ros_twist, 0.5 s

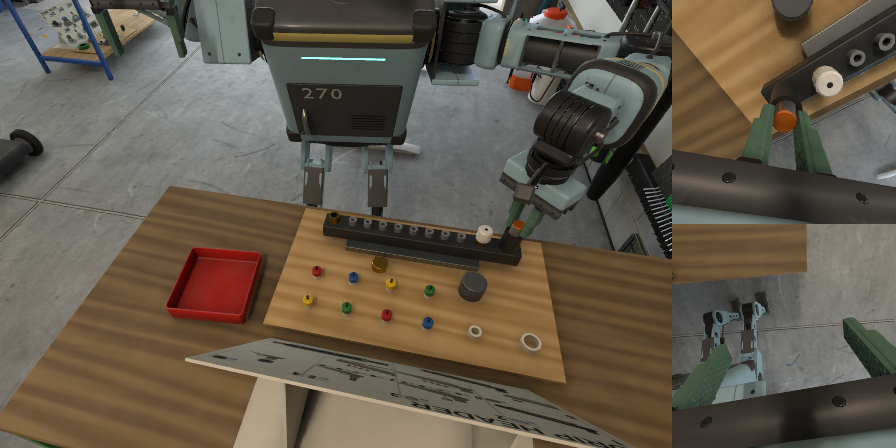R 253 -350 324, 0 0 -100, 0 -100 0, 110. L 462 331 119, 0 1 -100, -80 -60 0, 21. Base. Camera 942 42 629, -67 -5 -74, -7 100 -1

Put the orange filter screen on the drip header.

right_twist: {linear: {x: 0.000, y: 0.000, z: 0.000}, angular: {x: 0.00, y: 0.00, z: 0.00}}
right_gripper: {position: 0.110}
left_twist: {linear: {x: 0.000, y: 0.000, z: -0.008}, angular: {x: 0.00, y: 0.00, z: 0.00}}
left_gripper: {position: 0.000}
cmd_vel: {linear: {x: 0.000, y: 0.000}, angular: {z: 0.000}}
